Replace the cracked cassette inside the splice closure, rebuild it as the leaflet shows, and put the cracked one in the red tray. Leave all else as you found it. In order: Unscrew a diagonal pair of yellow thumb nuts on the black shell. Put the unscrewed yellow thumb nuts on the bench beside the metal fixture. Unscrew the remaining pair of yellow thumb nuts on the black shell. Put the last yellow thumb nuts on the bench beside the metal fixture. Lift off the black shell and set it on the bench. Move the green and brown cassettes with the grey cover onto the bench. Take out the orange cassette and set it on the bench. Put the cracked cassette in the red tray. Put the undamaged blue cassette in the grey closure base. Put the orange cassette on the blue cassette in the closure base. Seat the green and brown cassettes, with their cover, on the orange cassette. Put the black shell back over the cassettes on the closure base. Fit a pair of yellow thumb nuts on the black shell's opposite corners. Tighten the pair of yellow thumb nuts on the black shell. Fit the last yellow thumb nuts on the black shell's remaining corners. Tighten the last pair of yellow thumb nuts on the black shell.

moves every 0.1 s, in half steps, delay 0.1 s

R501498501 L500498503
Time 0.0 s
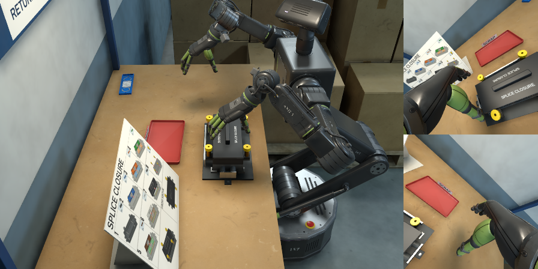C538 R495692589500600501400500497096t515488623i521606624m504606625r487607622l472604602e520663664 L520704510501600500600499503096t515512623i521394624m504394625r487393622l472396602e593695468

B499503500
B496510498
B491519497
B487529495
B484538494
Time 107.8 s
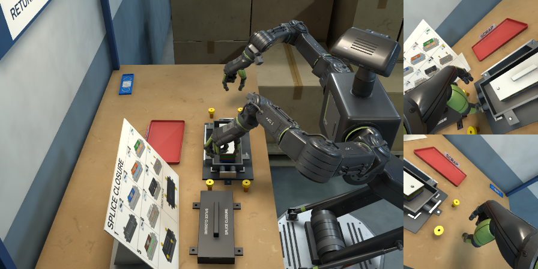C538 R529719599501600500400501504023t515520624i515573626m506543574r490540566l478539559e599688657 L515721507500600499600500496060t515491624i523416626m506416625r490459566l478461560e565662434

L517498603e461478591
L517498600e467482591
L515498588e475488582
L512498565e484492562
L510498538
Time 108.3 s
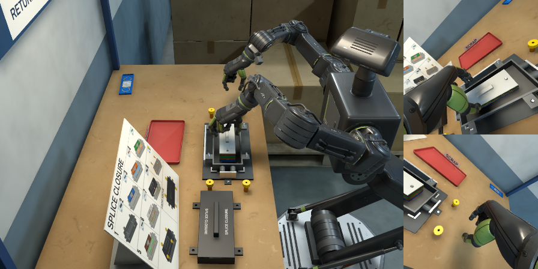C538 R529719599501600500400501504023t515520624i515573626m506543574r490540566l478539559e599688657 L519721532500600498600500496060t515491624i523416626m506416625r490459566l478461560e557657456

L504496513
hold
hold
hold
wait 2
L501500496
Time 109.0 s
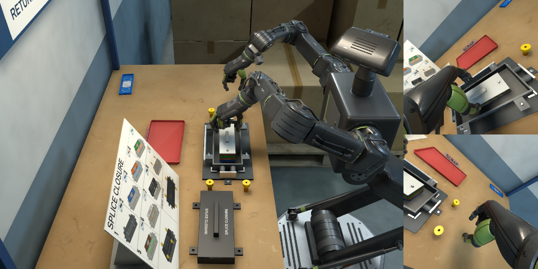C538 R529719599501600500400501504023t515520624i515573626m506543574r490540566l478539559e599688657 L519721534500600499600500495060t515491624i523416626m506416625r490459566l478461560e557657458

hold
hold
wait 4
L503514497
L503530497
L501542499
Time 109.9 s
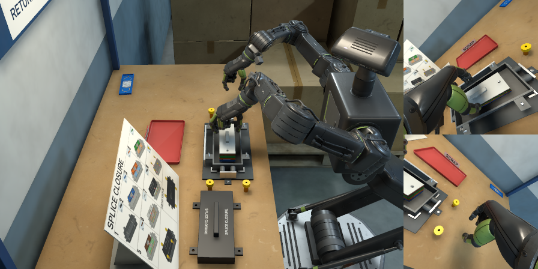C538 R529719599501600500400501504023t515520624i515573626m506543574r490540566l478539559e599688657 L519722534500600499600500496060t515491624i523416626m506416625r490459566l478461560e556658458

L501544499
L501538499
L501528499
L504514499
hold
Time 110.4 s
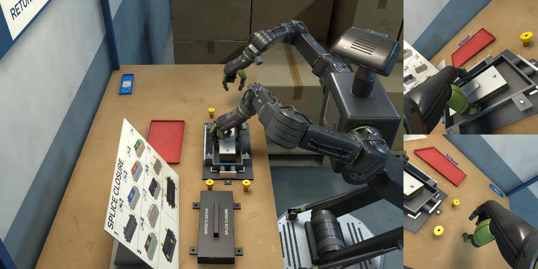C538 R529719599501600500400501504023t515520624i515573626m506543574r490540566l478539559e599688657 L519734534500600499600500495060t515491624i523416626m506416625r490459566l478461560e553663459

hold
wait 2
Lt500495500i500504500m500505500
hold
Li500505500m500505500
L501498499t500501500i500501500m500499500
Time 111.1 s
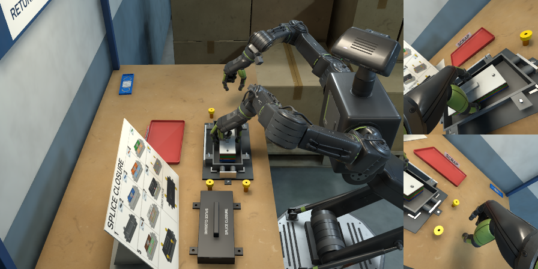C538 R529719599501600500400501504023t515520624i515573626m506543574r490540566l478539559e599688657 L520734534500600499600500495054t515488625i523419626m506419625r490459566l478461560e553663459

Lt501492499i500503499m500504499l501500499
Lt501483498i500507499m500508498r500500497l501500497
Lt502476496i499511499m500512498
Lm500511498r500500497
L501492499t501477496i499513499m500513498r500500497l501500498
L501482499l501500498e507488501
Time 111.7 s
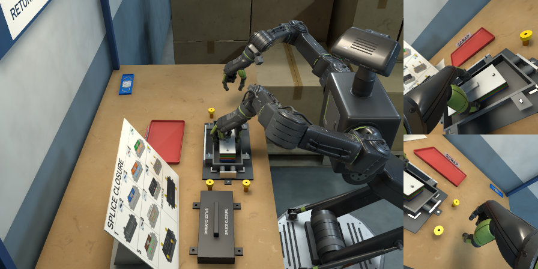C538 R529719599501600500400501504023t515520624i515573626m506543574r490540566l478539559e599688657 L520733534500600499600500495051t515486624i523420625m507420625r490460562l479461556e553663459

L501472499m499513497r500500497l500500498e510484498
L501468499t502476495m499512497r500499497l500500498e508486497
L503468497e508488497
L503472497r500499497l500499498e508488497
L501480499
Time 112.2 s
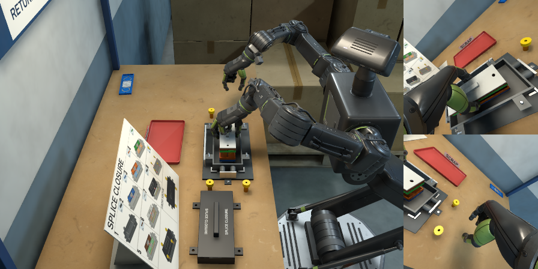C538 R529719599501600500400501504023t515520624i515573626m506543574r490540566l478539559e599688657 L520726534500600499600500495050t515486624i524420626m506420625r490459558l479460553e555659458

hold
L501496499t501476496r500499499l500499499
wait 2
Lt501478496i499511498m500511497r499499499l500499499
hold
Lt501479496i499510498
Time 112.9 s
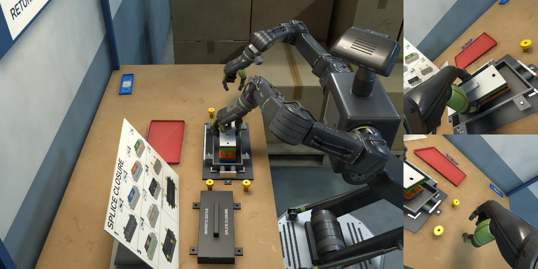C538 R529719599501600500400501504023t515520624i515573626m506543574r490540566l478539559e599688657 L520725534500600499600500495051t515486624i524421626m506421625r490458556l478458551e556659458

Li499510499
Rt500490500i500510500 L503492489t501477496i499511499
L508486472t502476496
L515486448m500512497
L523492422
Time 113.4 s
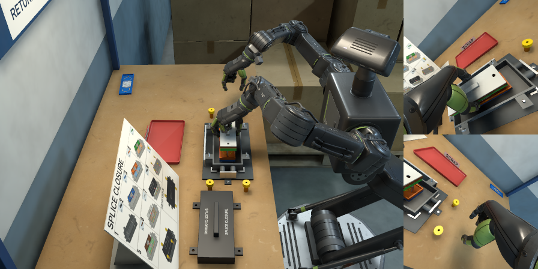C538 R529719599501600500400501504035t515512625i515581626m506543574r490540566l478539559e599688657 L520724530500600499600500495051t515486624i523421625m506421625r490457556l478458551e558659452

R501498484 L526496405e539504409
R498500465 L526496399e547510403
R494500441 L524498398e553518403
R488502418 L524498398e558526403
R486504403 L527498398e566534407
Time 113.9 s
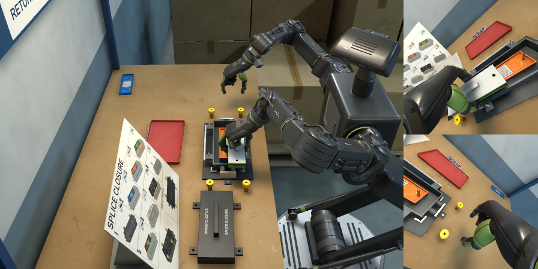C538 R529719592501600500400501504038t515511624i515583626m506543574r490540566l478539559e594686654 L526723507500600499600500495051t515486624i523421625m507421625r490457556l478458551e567661431

R486504397 L527498398e573542409
R486504397 L527498398e580550416
R488502398 L527498401e584558423
R486504400 L527498401e587568431
R486504400 L527498401e590578440
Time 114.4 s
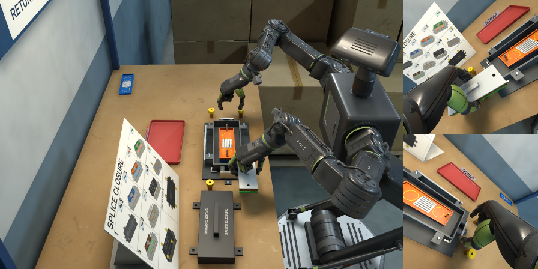C538 R524721562501600500400501504038t515511624i515583626m506543574r490540566l478539559e568677632 L534723477500600500600500495051t515486624i523421625m507421625r490457556l478458551e592678403

R488504401 L527500401500500497500e587584454
R488504404 L527504401e587588465
R489504419 L525518412
R494506443 L521542430
R497506469 L514562457
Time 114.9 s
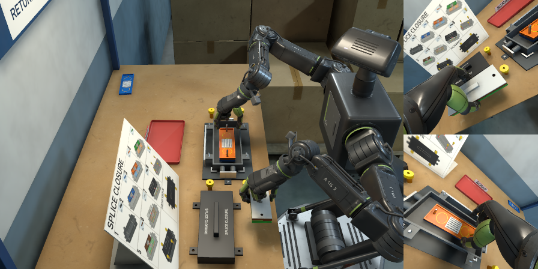C538 R519723537501600501400501504038t515511624i515583626m506543574r490540566l478539559e556674611 L540727451501600501600499495051t515486624i523421625m507421625r490457556l478458551e615701394

L507570482
L503560497
L501540504e510518501
L500520503
L501506501
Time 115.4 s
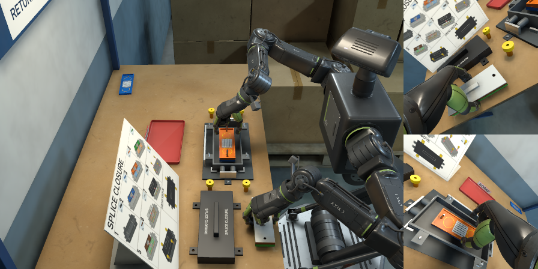C538 R519724534501600500400501504038t515511624i515583626m506543574r490540566l478539559e556675610 L541742447501600500600499495050t515486624i523421625m507421625r490457556l478458551e621708394

L501500501
hold
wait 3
R499500504
hold
hold
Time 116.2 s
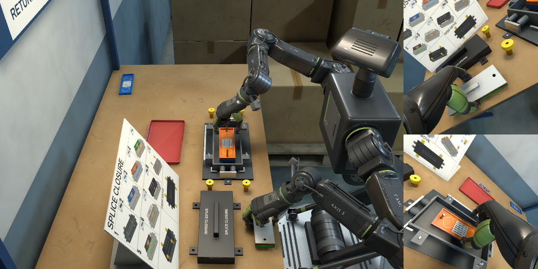C538 R519724534501600500400501504038t515511624i515583626m506543574r490540566l478539559e556675610 L541743447501600500600499495050t515486624i523421625m507421625r490457556l478458551e621708394

hold
R500514503
R500530506501502501500
R500542506
R501544501500500500500
R501538501e494514497
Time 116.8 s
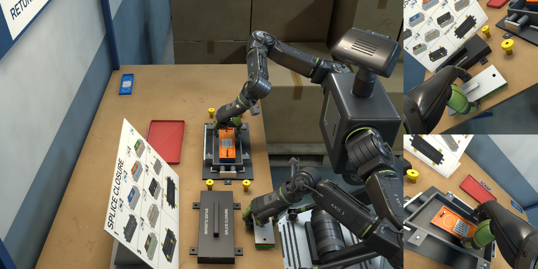C538 R519730535500600501400500505038t515511624i515583626m506543574r490540566l478539559e555678610 L541743447501600500600499495050t515486624i523421625m507421625r490457556l478458551e621708394

R501528501
R501514501
hold
hold
hold
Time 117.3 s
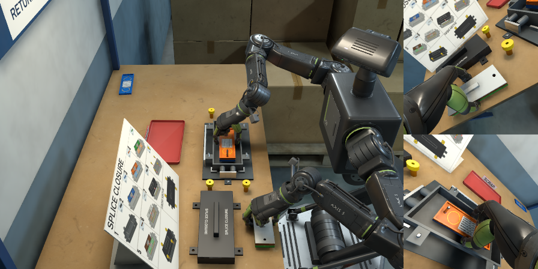C538 R519736535501600501400501504037t515511624i515583626m506543574r490540566l478539559e554680610 L541743447501600500600499495050t515486624i523421625m507421625r490457556l478458551e621708394

hold
Rt500506500i500496500
hold
Ri500496500
Rt500503500 Lt501476496i500511499m499511498
Rt501507499i501493499m500500497r500500497l501500498
hold
R499492501i501492499m500500497r500500497l501500497
R499478501t500507499m500500497r500500497
R501466501i500493500m500500497l500500498
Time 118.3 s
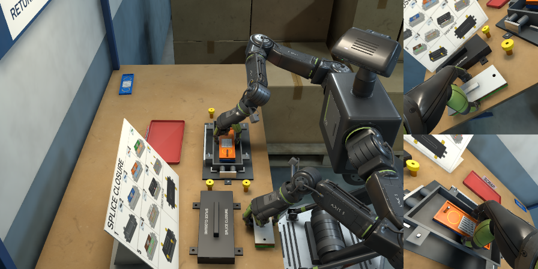C538 R519735535501600501400501504034t515513624i516580625m506543571r490540563l479539557e554680610 L541743447501600500600499495050t515486624i524421626m506421625r490457556l478458551e621708394

R501460501t500508500m500500497r500500497l500500498
R500458500
R499464501m500500497r500501497l501501498
R500474503
hold
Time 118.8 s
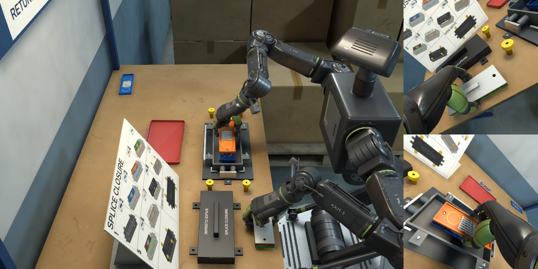C538 R519725535500600501400500504033t515514625i515580626m506543566r490541559l479540554e555676610 L541743447501600500600499495050t515486624i524421626m506421625r490457556l478458551e621708394

Rm500501498r500501499l500501499
hold
hold
hold
L501498501500500500500
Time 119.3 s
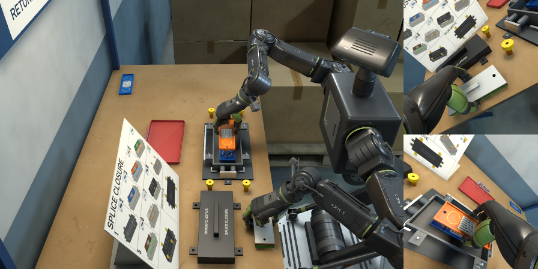C538 R519725535501600501400500504034t515514625i515580626m506544564r490542558l479541552e556675610 L541743447501600500600499495050t515486624i524421626m506421625r490457556l478458551e621708394

hold
hold
R501498501
hold
hold
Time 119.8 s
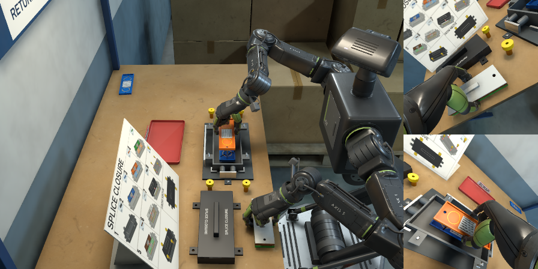C538 R519725535501600501400501504034t515514625i515580626m506544564r490542558l479541552e556675610 L541742447501600500600499495051t515486624i524421626m506421625r490457556l478458551e621708394

hold
hold
R502494524 Lt501483498i499508499m500508499
R502492549 L499500501t500495500i500502500m500503500
R504494579 Lt500501500i500499500m500499500
R504496599 L501496501t500503500i500496500m500496500
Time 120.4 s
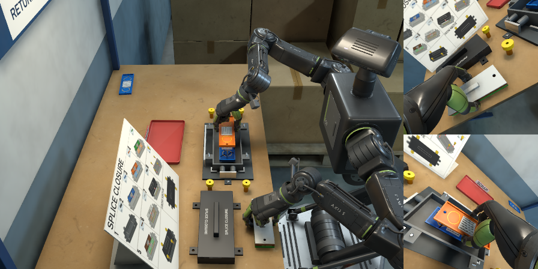C538 R519724542500600501400500504034t515514625i515580626m506544564r490542558l479541552e559677619 L541743447500600500600500495052t515488625i524421626m507421625r490457556l478458551e621708394

R504498607499500501500e556514594 L501480501t500504500i500494500m500494500
R504498610e565516591 L500460503t500503500i500496500
R507498610e569524587 L500444503m500498500
R507498610e573526580 L501436501r500501502l500500502
R504500610e577524570 L501440501t500499500r500502506l501502505
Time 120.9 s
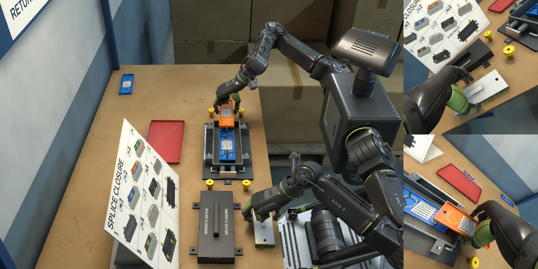C538 R521724571500600500400500504034t515514625i515580626m506544564r490542558l479541552e577682643 L541733447500600500600500495061t515492625i524415626m507415625r490457556l478458551e618705394

R504500610 L500454503r500501505l501503506
R504498610500502500500 L500474503r500501503l501501503
R504502607 L500490500r501502503l500500502
R504526590499500501500 Lr501502503l500500502
R502552569 Lr500501503
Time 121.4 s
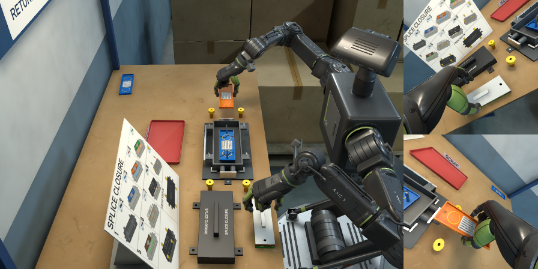C538 R522725600499600499400500505034t515514625i515580626m506544564r490542558l479541552e599691657 L541725447501600500600499495061t515491625i524415626m507415625r490460562l478460557e616703394

R502570538500500500500
R500574511 Lr500499501l501500501
R499558499 Lr500499501
R499536499 Lr500499501
R500516500 Ll500501501
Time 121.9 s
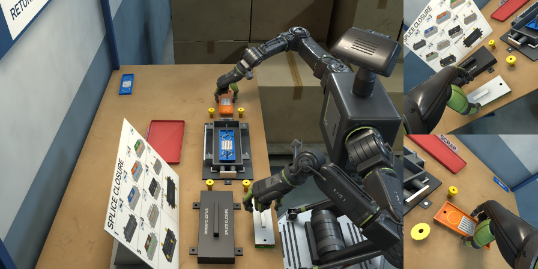C538 R522742607499600499400499505034t515514625i515580626m506544564r490542558l479541552e603697659 L541726447501600500600499495061t515491625i524415626m507415625r490460565l479460559e616703394

L501498501r500500501
hold
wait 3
L499500501
L497500503
hold
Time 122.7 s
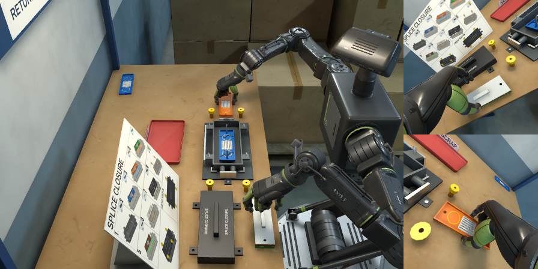C538 R522743607499600499400499505034t515514625i515580626m506544564r490542558l479541552e603697659 L541726447501600500600499495061t515491625i524415626m507415625r490460566l479461560e616702394

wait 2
Rt500504500i500496500
Rt500499500i500499500
Rt500498500i500502500
Rt500497500i500502500
Rt500498500
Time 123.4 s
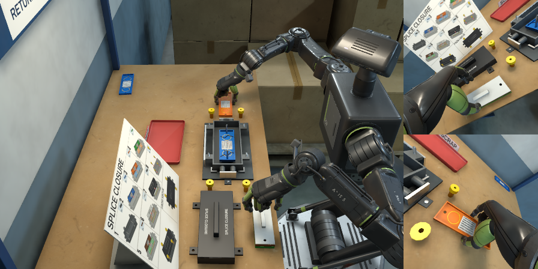C538 R522743607499600499400499505035t515513625i515582626m506544564r490542558l479541552e603697659 L541726447501600500600499495061t515491625i524415626m507415625r490460566l479461560e616702394

hold
Rt500497500
hold
R503490500
R503470500t500497500e503484500
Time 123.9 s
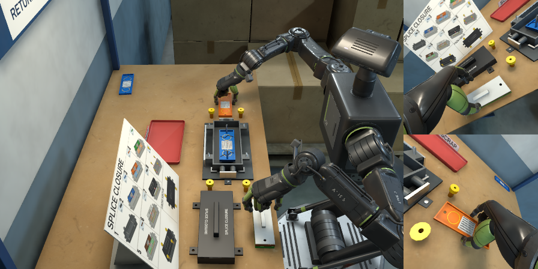C538 R523742607500600499400500505038t515511625i515583626m506544564r490542558l479541552e603697659 L541726447501600500600499495061t515491625i524415626m507415625r490460566l479461560e616702394

R500448497t500499500
R498432490m500499504r500500502l500498502
R498430470m500500506l501498503
R497436446m500500506r500499506l501498503
R496452421m500500506l501498503
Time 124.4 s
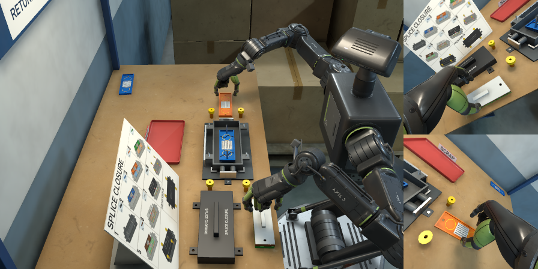C538 R522726601499600499400499505039t515510625i515583626m506544570r490541561l479539555e598690657 L541726447501600500600499495061t515491625i524415626m507415625r490460566l479461560e616702394

R496474404r500499505l500500502
R496490395501498499500r500500502l500500502
R498498394m500500501r500500502e422464440
R496500393l500500502
R496500395
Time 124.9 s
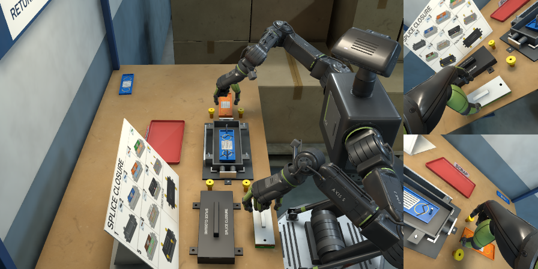C538 R521723573500600500400500504038t515510625i515583626m506544574r490540566l479538558e577681642 L541726447501600500600499495061t515491625i524415626m507415625r490460566l479461560e616702394

R498500394
R498498394500500500500e437474413
R498498397e444474409
R499498398e451482407
R499500412500498500500e461490417
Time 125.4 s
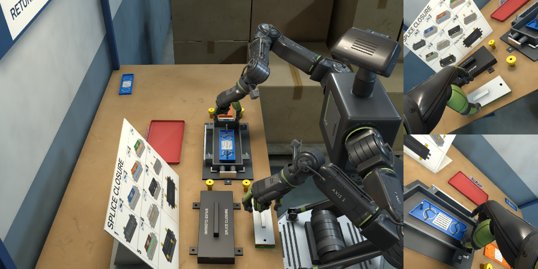C538 R519723544500600500400500504038t515510625i515583626m506544574r490540566l479539559e559675618 L541726447501600500600499495061t515491625i524415626m507415625r490460566l479461560e616702394

R499504438e475494439
R500504466
R500502489
hold
hold
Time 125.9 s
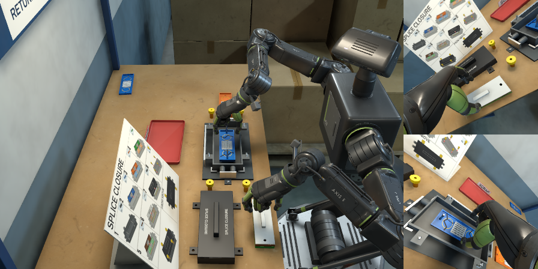C538 R519724534500600501400500504038t515510625i515583626m506544574r490540566l479539559e556675610 L541726447501600500600499495061t515491625i524415626m507415625r490460566l479461560e616702394

hold
hold
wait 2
R503518503499502499500t500502500i500499500
R503536503t501507500i501494500m500500498r500500498l500501498
R503548503t500502500i500499500m500500501r499500500l500501500
